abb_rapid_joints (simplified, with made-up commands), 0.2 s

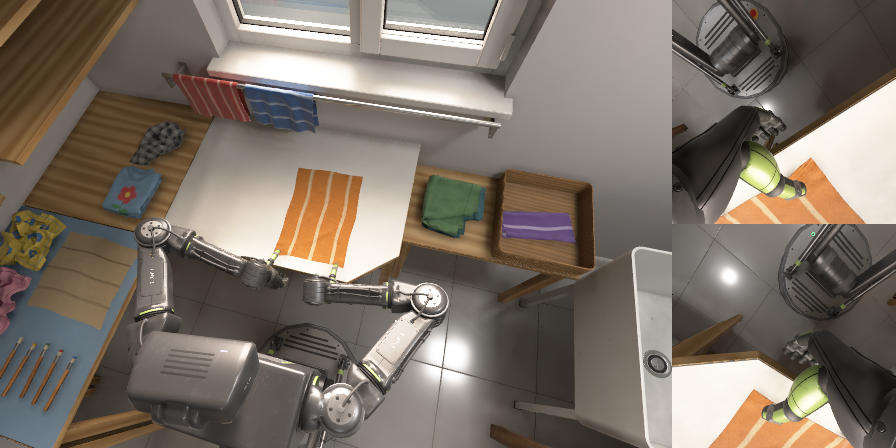R joints 79 32 -98 130 58 -88 -79, 376 -94 800, 79 0 -61, -61 1 -79, 80, tips 15 -1 124, 21 94 125, 4 94 125, -13 95 122, -28 96 107. L joints 86 34 -105 131 61 -82 -79, 378 107 801, 78 0 -62, 62 1 78, 80, tips 15 1 124, 21 -94 125, 4 -94 125, -13 -95 121, -27 -93 108. Torso joints 330. Base. Camera 142 -238 1887, 36 16 -92, 25 -97 -7
T_ROB_R: MoveAbsJ [78.9,32.3,-98.1,130.4,58.5,-87.7,-79.4], v10, fine, tool0;
T_ROB_R: g_MoveTo 80.0;
T_ROB_R: Set_thumb [15.0,-0.7,124.2];
T_ROB_R: Set_index [21.0,94.3,125.2];
T_ROB_R: Set_middle [3.9,94.3,125.2];
T_ROB_R: Set_ring [-12.7,94.6,121.6];
T_ROB_R: Set_little [-27.6,95.5,106.8];
T_ROB_L: MoveAbsJ [86.0,33.8,-104.9,130.8,61.5,-81.6,-78.7], v10, fine, tool0;
T_ROB_L: g_MoveTo 79.9;
T_ROB_L: Set_thumb [14.9,0.9,124.3];
T_ROB_L: Set_index [21.1,-93.8,125.3];
T_ROB_L: Set_middle [3.8,-94.3,125.1];
T_ROB_L: Set_ring [-12.7,-94.8,121.4];
T_ROB_L: Set_little [-27.2,-93.2,107.7];
Set_torso [330.3];
Set_base [0.0,0.0,0.0];

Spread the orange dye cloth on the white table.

T_ROB_R: MoveAbsJ [78.3,32.1,-98.9,129.4,57.4,-87.3,-79.9], v40, fine, tool0;
T_ROB_R: g_MoveTo 79.7;
T_ROB_R: Set_thumb [15.0,-0.6,124.2];
T_ROB_R: Set_index [20.9,93.9,125.1];
T_ROB_R: Set_middle [4.0,94.5,125.2];
T_ROB_R: Set_ring [-12.6,94.8,121.6];
T_ROB_R: Set_little [-27.4,96.0,106.3];
T_ROB_L: MoveAbsJ [85.3,33.8,-105.5,130.0,60.5,-80.9,-79.1], v40, fine, tool0;
T_ROB_L: g_MoveTo 80.2;
T_ROB_L: Set_thumb [15.1,1.0,124.1];
T_ROB_L: Set_index [21.0,-93.9,125.2];
T_ROB_L: Set_middle [3.9,-94.5,125.1];
T_ROB_L: Set_ring [-12.8,-94.3,121.7];
T_ROB_L: Set_little [-27.7,-95.3,106.2];
Set_base [0.1,-0.1,0.0];
